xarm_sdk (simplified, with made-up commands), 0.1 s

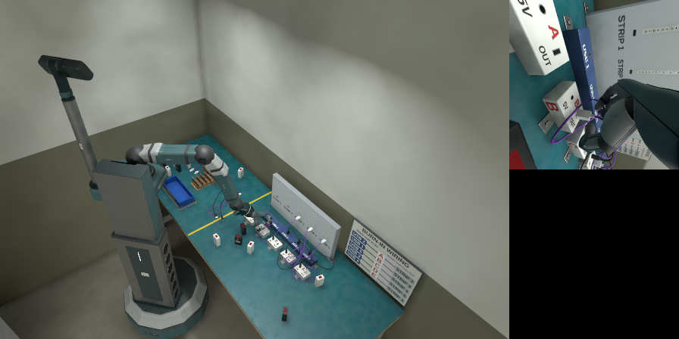R 108 -657 54, -45 -49 -74, 73 -68 1, 18, tips 17 24 106, 17 70 107, 6 44 74. Base. Camera -1210 -834 1617, 75 14 -65, 20 -98 1
arm.set_servo_cartesian([108.2, -657.4, 54.0, 179.1, 41.9, 46.5])
arm.set_gripper_position(162)
arm.move_thumb(16.6, 23.8, 106.1)
arm.move_index(16.8, 70.4, 107.5)
arm.move_middle(5.8, 43.9, 74.4)
base.move(0.0, 0.0, 0.0)

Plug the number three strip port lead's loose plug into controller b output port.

arm.set_servo_cartesian([107.8, -658.4, 52.5, 179.1, 41.9, 46.4])
arm.set_gripper_position(167)
arm.move_thumb(16.4, 23.7, 106.3)
arm.move_index(16.0, 70.8, 107.4)
arm.move_middle(6.8, 43.9, 74.4)
base.move(-0.2, 0.0, 0.0)
